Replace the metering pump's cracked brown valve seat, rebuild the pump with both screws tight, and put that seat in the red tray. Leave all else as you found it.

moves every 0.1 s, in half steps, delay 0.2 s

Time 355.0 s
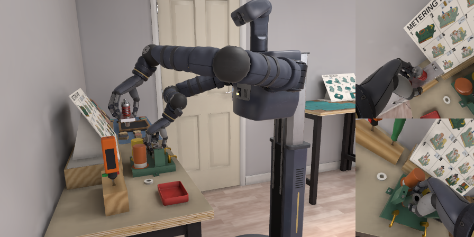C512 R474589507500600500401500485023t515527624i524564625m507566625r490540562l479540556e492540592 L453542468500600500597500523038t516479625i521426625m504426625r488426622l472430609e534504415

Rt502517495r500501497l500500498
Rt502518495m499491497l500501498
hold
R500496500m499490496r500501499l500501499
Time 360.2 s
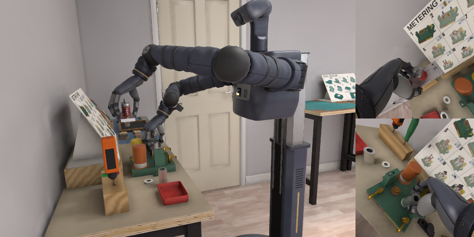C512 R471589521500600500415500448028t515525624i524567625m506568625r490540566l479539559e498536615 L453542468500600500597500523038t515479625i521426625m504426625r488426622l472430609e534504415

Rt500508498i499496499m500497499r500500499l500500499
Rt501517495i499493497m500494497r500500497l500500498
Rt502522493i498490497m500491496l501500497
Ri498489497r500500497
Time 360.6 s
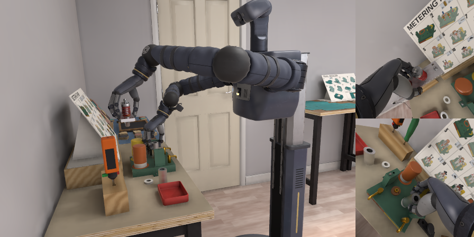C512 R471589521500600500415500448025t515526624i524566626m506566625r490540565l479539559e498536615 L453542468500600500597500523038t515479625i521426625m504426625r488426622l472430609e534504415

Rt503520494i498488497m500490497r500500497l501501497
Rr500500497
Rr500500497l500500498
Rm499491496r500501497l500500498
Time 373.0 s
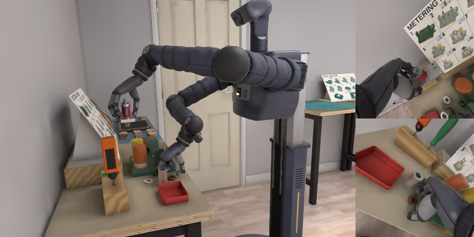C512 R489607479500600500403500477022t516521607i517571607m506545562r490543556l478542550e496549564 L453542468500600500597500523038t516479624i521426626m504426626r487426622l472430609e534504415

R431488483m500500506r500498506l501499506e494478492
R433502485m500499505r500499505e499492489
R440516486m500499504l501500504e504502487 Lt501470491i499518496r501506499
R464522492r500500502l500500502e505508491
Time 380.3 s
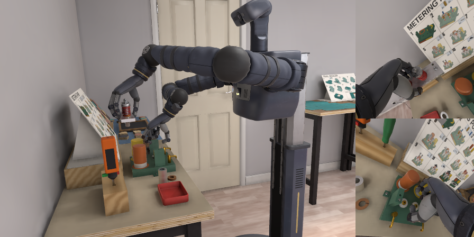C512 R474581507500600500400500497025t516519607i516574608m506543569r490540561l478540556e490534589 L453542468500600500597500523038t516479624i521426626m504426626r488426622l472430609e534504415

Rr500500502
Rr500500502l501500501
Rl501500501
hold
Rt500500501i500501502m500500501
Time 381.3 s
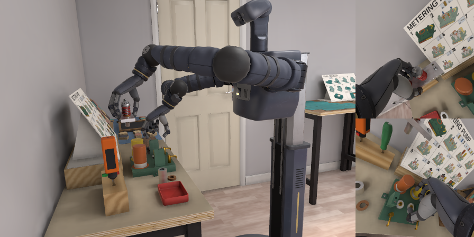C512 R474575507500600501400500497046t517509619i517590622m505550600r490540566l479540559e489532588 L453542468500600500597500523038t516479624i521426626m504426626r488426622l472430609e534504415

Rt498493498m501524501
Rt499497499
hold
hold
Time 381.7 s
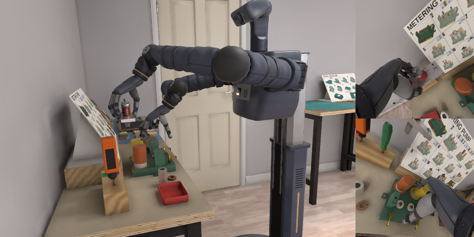C512 R475575507500600501400500497096t516489623i523606624m506605625r490540566l479539559e489532588 L453542468500600500597500523038t516479624i521426626m504426626r488426622l472430609e534504415

hold
R491494513500498500500t500512501i500491501m500493500
R480490525500494500500t500517501i500485501m500487500
R476490532500492500500i500487500m500487500
R476490532500492500500t500512500i500489500m500487500
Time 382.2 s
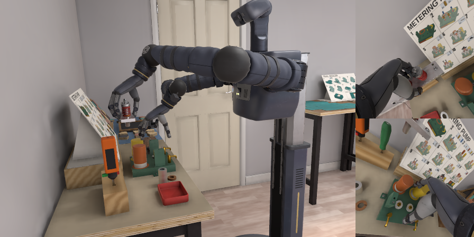C512 R473574509500600501400500496091t515495624i523599625m506602625r490540566l479539560e490531589 L453542468500600500597500523038t516479624i521426626m504426626r488426622l472430609e534504415

R476490529500492500500t500514500i500488500m500488500
R476492529500492500500t500513500i500488500m500488500
R477496531500492500500t500505500i500494500m500489500e509490541
R477496531500492500500t500503500i500495500m500495500e509488538
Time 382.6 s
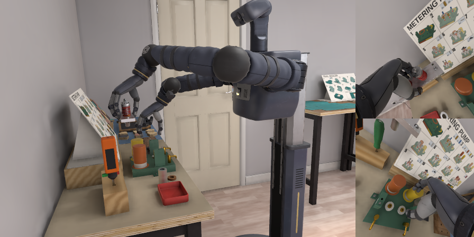C512 R467572516500600501401500489056t515513624i523582625m506585625r490540566l479539560e491530598 L453542468500600500597500523038t516479624i521426626m504426626r488426622l472430609e534504415

R477498531500492500500t500498500i501500500m500499500e510492536
R475500531499492501500t500504500i500497500m500499500r500500499
R475500531499492501500t500502500i500498500m500498500r500499500
R477502531500494500500t500506499i499496499m500497499r500500499l500500499
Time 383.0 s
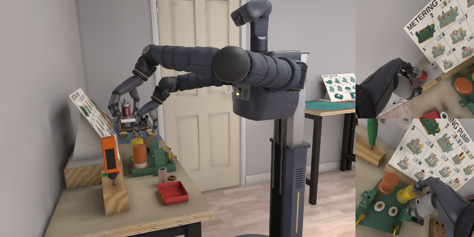C512 R462572522500600501401500483047t515516624i524577625m506578625r490540566l479539560e493528606 L453542468500600500597500523038t516479624i521426626m504426626r488426622l472430609e534504415

R477506531499494499500t499500500i500499500m500499500r500500501l501500500
R476510529499492499500t500499500i500501500r500501500
R477514528500492500500l500500501
R481516526500492500500
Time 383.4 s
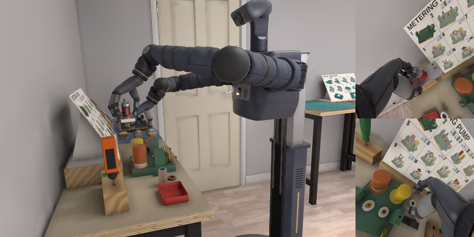C512 R456573529500600500402500478040t515520624i523574625m506576625r490540566l479539559e496528614 L453542468500600500597500523038t516479624i521426626m504426626r488426622l472430609e534504415

R483522525500494500500
R483526522499494501500r500499500 Lt500470491r500506498
R484528521499494501500
R487530518500496500500
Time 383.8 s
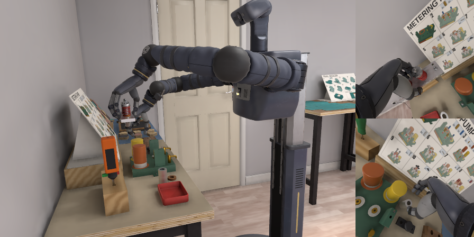C512 R452577535501600500404501472042t515518624i524576625m506576625r490541566l478539560e499529619 L453542468500600500597500523038t516479624i521426626m504426626r488426622l472430609e534504415

R489534515500496500500
R493536510e506506508
R499532504500498500500 Lr501504499
R501524501
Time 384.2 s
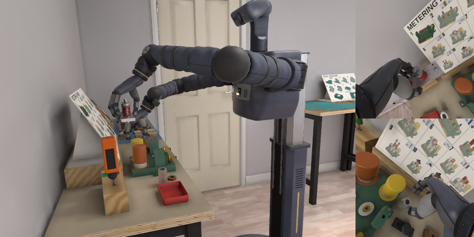C512 R448585538500600500405500469042t515518624i524576625m506576625r490540566l478539560e501532622 L453542468500600500597500523038t515480624i521427626m504426625r487427622l472430609e534504415

R503516500
hold
R501500501
hold
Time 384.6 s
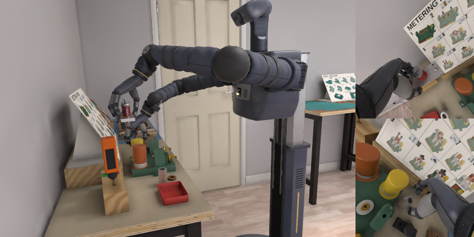C512 R448590539501600500405501468042t515518624i524576625m506576625r490540566l478539560e502533622 L453542468500600500597500523038t515480624i521427626m504426625r488426622l472430609e534504415

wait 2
R500514500
R500528500t500502500i500497500m500497500
R500534500t500505500i500498500m500498500l501500499
R500532500t500502500i500498500m500498500l501500500
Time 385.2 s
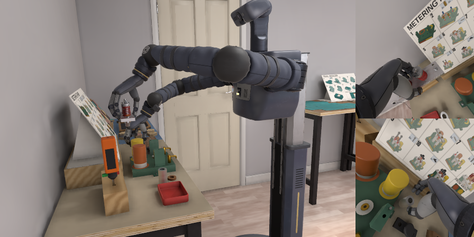C512 R448591539501600500405500468042t515518624i524576625m506576625r490540566l478539560e502534622 L453542468500600500597500523038t515480624i521427626m504426625r488426622l472430609e534504415

R501522501t500504500i500496500m500496500
R501510501t500503500m500496500
Rt500503500i500496500m500496500
R503500500t500503500i500496500m500496500
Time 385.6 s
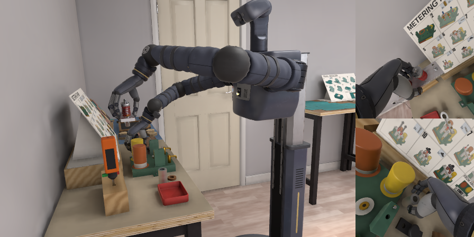C512 R448598539501600500405501468036t515522624i524572625m506573625r490540566l479539560e502537621 L453542468500600500597500523038t515480624i521427626m504426625r488426622l472430609e534504415

Rt500503500i500496500m500496500
Rt500504500i500496500m500496500
Rt500499500i500501500m500496500
Rt499500500i500499500m501500500
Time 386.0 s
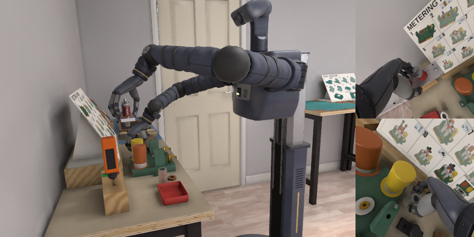C512 R448598539501600500405501468027t515525624i524567625m506567625r490540566l479539560e502538621 L453542468500600500597500523038t515480624i521427626m504426625r488426622l472430609e534504415

Rt500509498i499496499m500498499r500501499l500500499
Rt501516496i499492498m500495498r500500497l500500497
Rt502514497i499494498l501500497
Rt502514497i499492498m500494498r500500497
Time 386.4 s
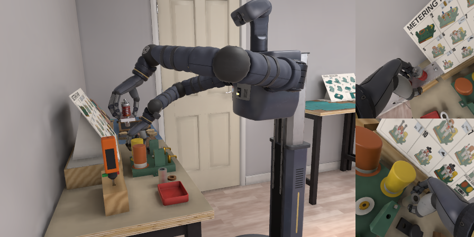C512 R448598539501600500405501468026t515525624i524567625m506566625r490540566l479539560e502538621 L453542468500600500597500523038t515480624i521427626m504426625r488426622l472430609e534504415

Rr500500497l501500497
Rr500500497
Rr500500497l500500498
Rr500500497l500500498
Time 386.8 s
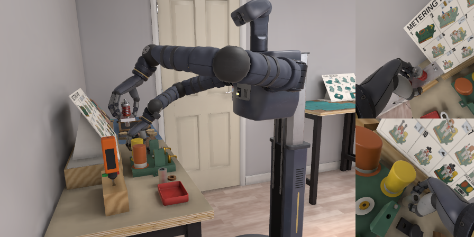C512 R448598539501600500405501468023t515527624i524566625m506565625r490540562l480539556e502538621 L453542468500600500597500523038t515480624i521427626m504426625r488426622l472430609e534504415

hold
hold
R500484500r499501498l500501499
R501466499
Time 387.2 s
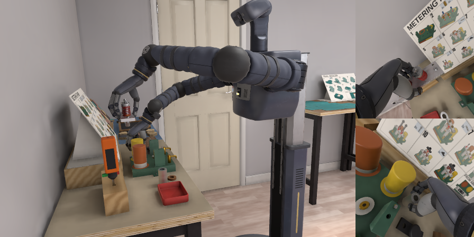C512 R448598539501600500405501468023t515527624i524566625m506565625r491540558l479539553e502538621 L453542468500600500597500523038t515480624i521427626m504426625r488426622l472430609e534504415

R507436495500498503500
R512414492501494501500t502514496i499491498m500494498r500502499l500501499e493462505
R519404488500494500500t503516495i499490497m499493497e492454503
R523404483500494500500t503518494i499489497m499492497l500501499e492458500
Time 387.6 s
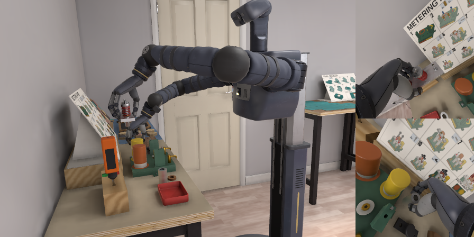C512 R449588538500600500406500467023t515527624i524566625m506565625r490540557l479540552e502535622 L453542468500600500597500523038t515480624i521427626m504426625r488426622l472430609e534504415

R533414476500492500500t503519494m500492497r500502499l500501499e490464493
R544426467500490497500
R557448455500486497500
R568480449500484500500
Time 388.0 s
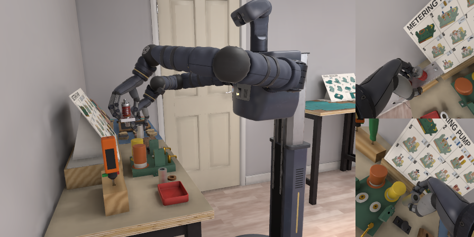C512 R455569533500600500408500462022t516528624i525566625m506564624r490543556l478542551e500526622 L453542468500600500597500523038t515480624i521427626m504426625r488426622l472430609e534504415

R564520453500486500500
R552556461500486500500
R530580476500490500500
R515586489499494499500e506538497
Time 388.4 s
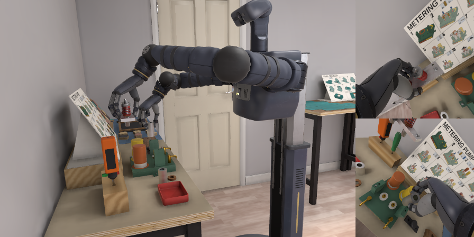C512 R468568523500600500412500452022t516528624i525566625m506564625r490544556l478542550e497525617 L453542468500600500597500523038t515480624i521427626m504426625r488426622l472430609e534504415

R507564498499496499500
R504536501500498500500
R501516501
hold
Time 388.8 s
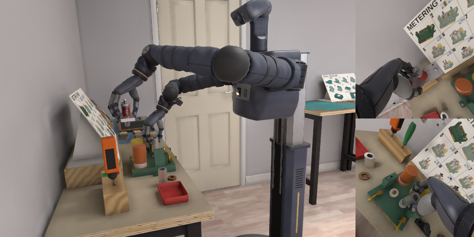C512 R471584521501600500415501448022t516528624i525566625m506564625r490544556l478542550e497533615 L453542468500600500597500523038t515480624i521427626m504426625r488426622l472430609e534504415

R500500500i497488496
R501500501
hold
hold
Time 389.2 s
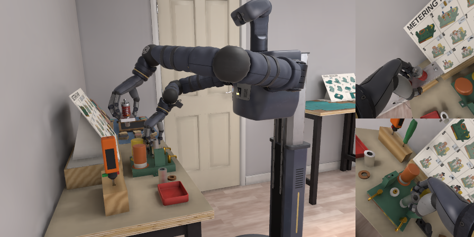C512 R471585520501600500415501448022t516528624i524566625m506564625r490544556l478542550e498534615 L453542468500600500597500523038t515480624i521427626m504426625r488426622l472430609e534504415

hold
R503500503499500501500
R503502506497500503500
R503506506
R500508503 Lt501470491i500518495r499504499
R499510501
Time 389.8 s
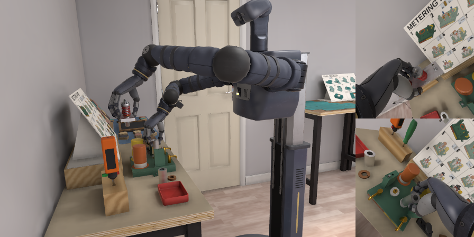C512 R471586521500600499415499448022t516528624i524566625m506564625r490544556l478542550e498534616 L453542468500600500597500523038t515480624i521427626m504426625r488426622l472430609e534504415

R500510500
R503508500
R503504500
hold
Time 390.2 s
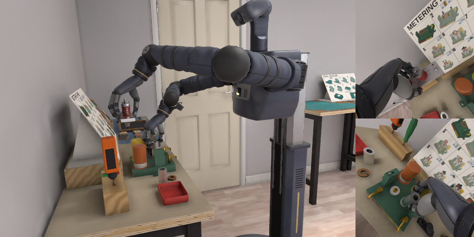C512 R471588521500600499415499448022t516528624i524566625m506564625r490544556l478542550e499536616 L453542468500600500597500523038t515480624i521427625m504426625r487426621l472430609e534504415

hold
R501498501t502517495i499489497m500494498
Rt501508498i499495499m500497499
Rt500499500i500501500m500501500
R501492501t500498500i500502500m500502500
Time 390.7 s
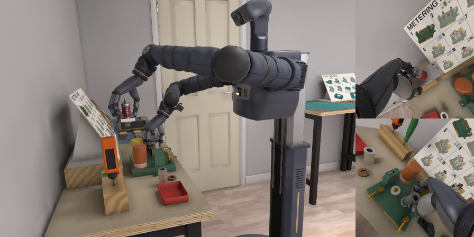C512 R471589521500600499415499448022t516528624i524566625m506564625r490544556l478542550e499536616 L453542468500600500597500523038t515480624i521427625m504426625r487426621l472430609e534504415

R501462501t500498500i500503500m500503500
R503434494t500501500i499500500m500500499
R507436469500504500500t500498500i500502500m500502500e477468466
R514452437500508500500t500493500i500506500m500508501r500499502l500499501
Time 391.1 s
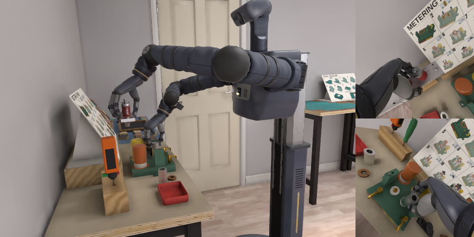C512 R471585521500600499415499448027t516525624i524569625m506566625r490544556l478542550e499535616 L453542468500600500597500523038t515480624i521427625m504426625r487426621l472430609e534504415

R517472418501510499500m500509501r500498506l501498505
R517486413501510499500r500498504l500499504
R519494411500510500500t499498500r500498506l501499506
R520502413501510501500r500499505e484498399
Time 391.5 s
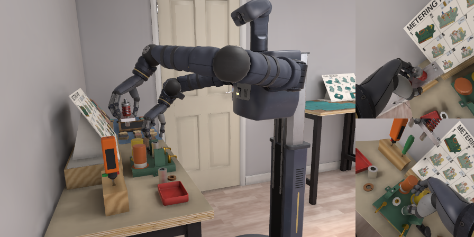C512 R473574510500600499412499452038t516520624i524574625m506573625r490542558l478540552e492530604 L453542468500600500597500523038t515480624i521427625m504426625r487426621l472430609e534504415

R519510414501510501500r500499505l501499504
R519516414499510501500r500500502l500500502
R520526416500510500500l500500501
R517532418500510500500
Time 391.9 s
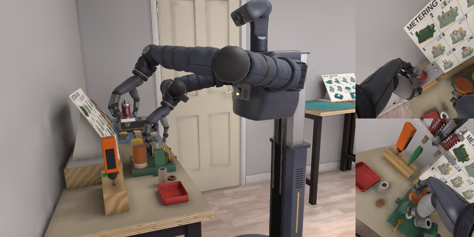C512 R477575490500600500409500459042t515518624i524575625m506575625r490540565l479539558e489531581 L453542468500600500597500523038t515480624i521427625m504426625r487426621l472430609e534504415

R516540426499510501500e519518417
R516548438500508500500e521520432
R508540464e515518462
R504530490
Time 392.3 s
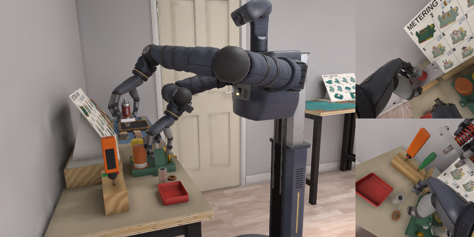C512 R481582472500600500406500467042t515518624i524575625m506575625r490540566l479539559e492535561 L453542468500600500597500523038t515480624i521427625m504426625r487426621l472430609e534504415

R501516501499500501500
R500506503
hold
hold
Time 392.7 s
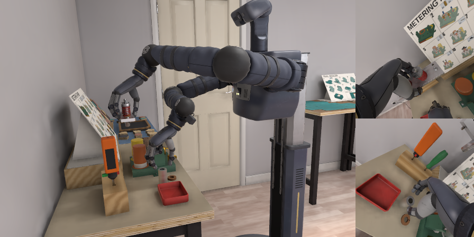C512 R481589467500600500405500468042t515518624i524575625m506575625r490540566l479539559e494538556 L453542468500600500597500523038t515480624i521427625m504426625r487426621l472430609e534504415

hold
hold
hold
hold
